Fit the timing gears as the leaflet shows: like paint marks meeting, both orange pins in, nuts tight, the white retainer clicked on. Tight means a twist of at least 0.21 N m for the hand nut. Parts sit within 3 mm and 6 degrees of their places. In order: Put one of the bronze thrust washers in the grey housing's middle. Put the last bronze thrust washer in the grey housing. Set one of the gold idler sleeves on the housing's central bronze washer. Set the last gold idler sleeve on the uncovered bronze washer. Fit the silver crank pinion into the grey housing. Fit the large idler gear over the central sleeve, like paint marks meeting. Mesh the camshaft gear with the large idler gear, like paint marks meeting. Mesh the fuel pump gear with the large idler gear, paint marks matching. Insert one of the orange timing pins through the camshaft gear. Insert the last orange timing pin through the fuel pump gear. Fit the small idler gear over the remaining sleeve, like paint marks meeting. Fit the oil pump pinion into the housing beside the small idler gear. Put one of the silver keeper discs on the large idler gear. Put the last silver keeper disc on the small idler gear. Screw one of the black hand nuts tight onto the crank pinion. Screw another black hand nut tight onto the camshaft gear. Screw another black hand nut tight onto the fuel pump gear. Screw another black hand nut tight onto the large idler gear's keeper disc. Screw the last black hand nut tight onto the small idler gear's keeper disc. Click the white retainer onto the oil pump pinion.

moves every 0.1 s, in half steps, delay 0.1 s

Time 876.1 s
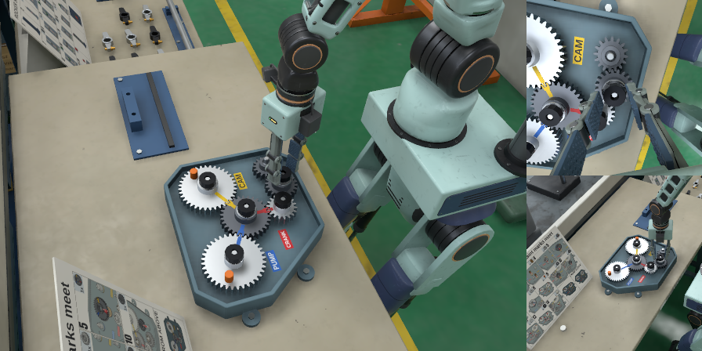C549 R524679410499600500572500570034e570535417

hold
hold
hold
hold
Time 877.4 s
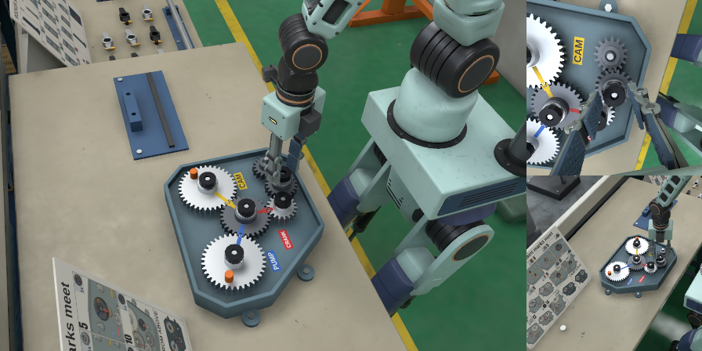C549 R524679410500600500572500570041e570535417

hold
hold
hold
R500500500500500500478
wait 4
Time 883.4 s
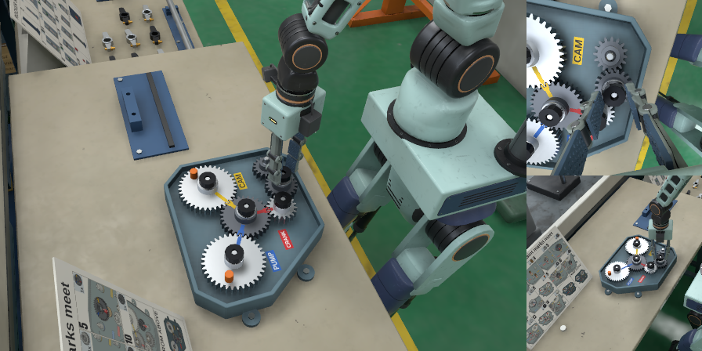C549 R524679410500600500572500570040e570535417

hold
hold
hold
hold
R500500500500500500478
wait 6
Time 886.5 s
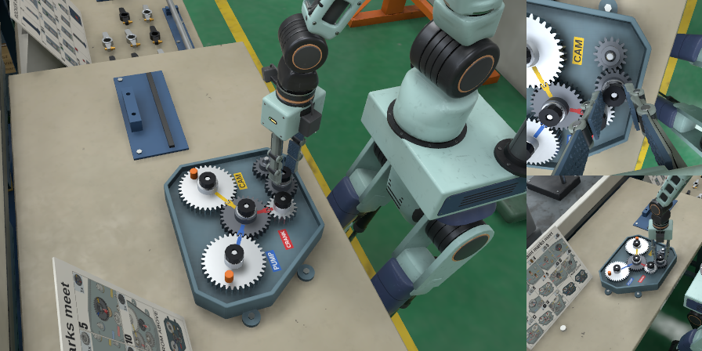C549 R524679410500600500572500570032e570535417

hold
hold
hold
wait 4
R500500500500500500515
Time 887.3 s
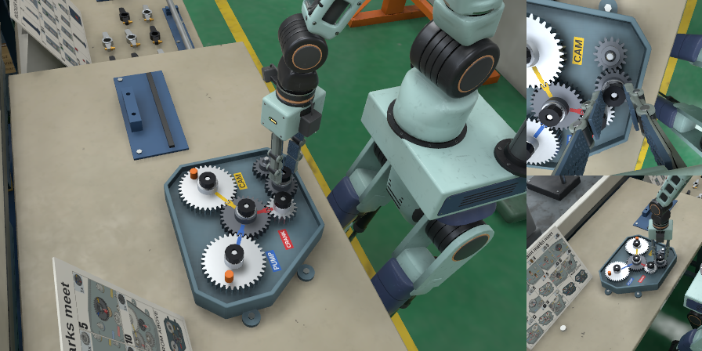C549 R524679410500600500572500570031e570535417

R500500500500500500509
hold
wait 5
R500500500500500500478
hold
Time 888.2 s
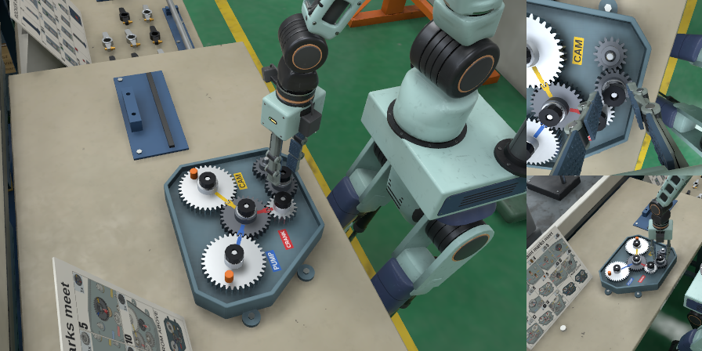C549 R524679410500600500572500570041e570535417

hold
hold
hold
hold
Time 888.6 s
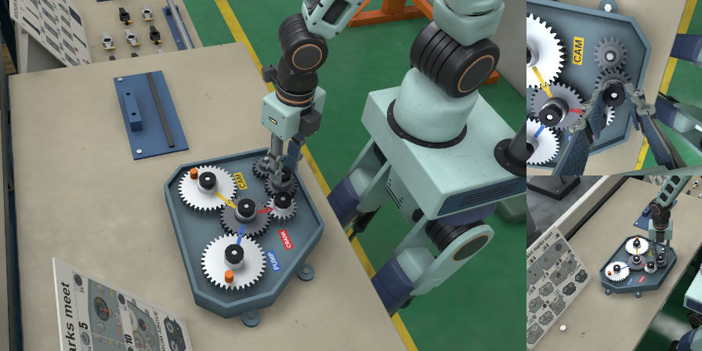C549 R524679410500600500572500570032e570535417

hold
hold
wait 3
R500500500500500500514
R500500500500500500509
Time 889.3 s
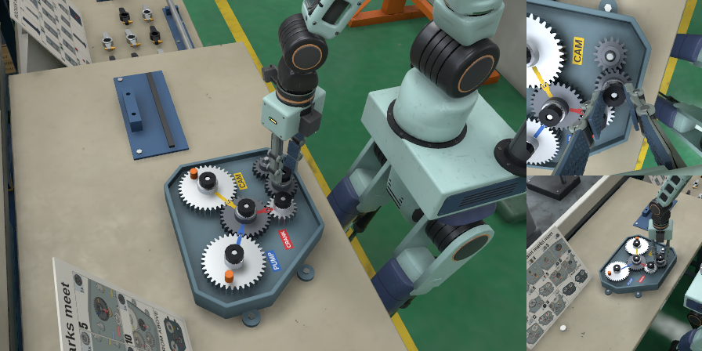C549 R524679410500600500572500570032e570535417

hold
hold
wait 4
R500500500500500500478
hold
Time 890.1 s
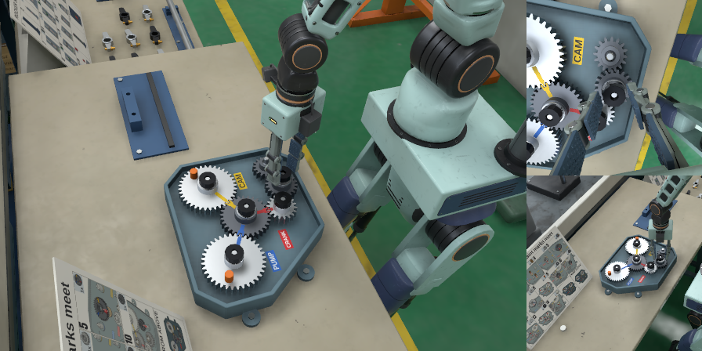C549 R524679410500600500572500570040e570535417

hold
hold
hold
hold
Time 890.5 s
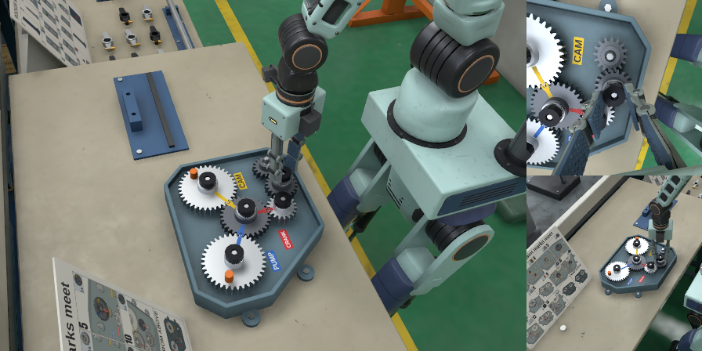C549 R524679410500600500572500570032e570535417

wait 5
R500500500500500500515
R500500500500500500509
hold
hold
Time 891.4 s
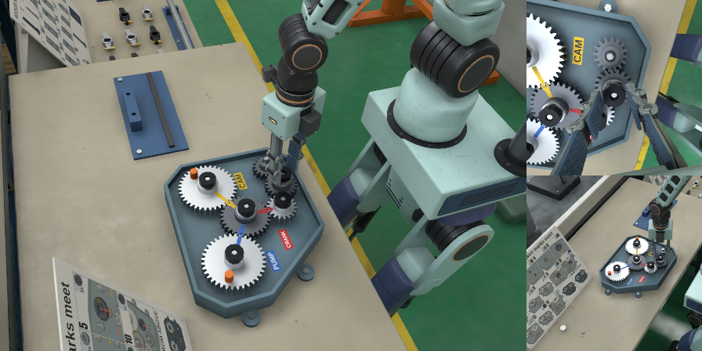C549 R524679410500600500572500570041e570535417

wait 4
R500500500500500500478
hold
hold
hold
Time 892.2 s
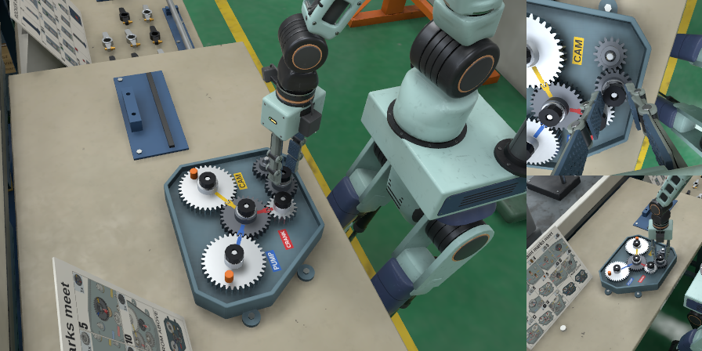C549 R524679410500600500572500570032e570535417

hold
hold
hold
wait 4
R500500500500500500515
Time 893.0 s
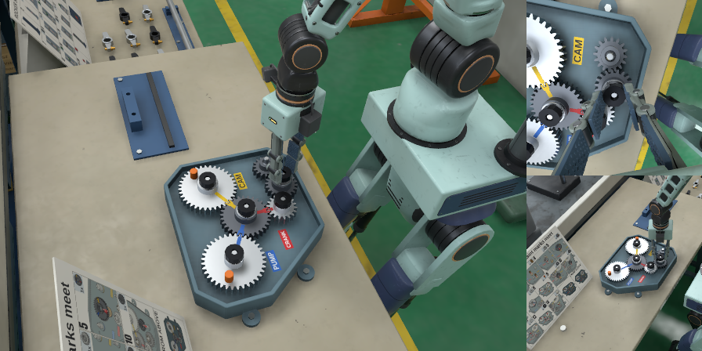C549 R524679410500600500572500570031e570535417

R500500500500500500509
hold
hold
hold
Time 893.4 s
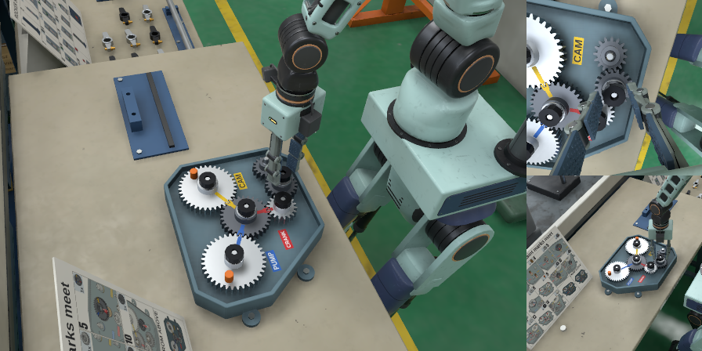C549 R524679410500600500572500570041e570535417

hold
hold
hold
R500500500500500500478
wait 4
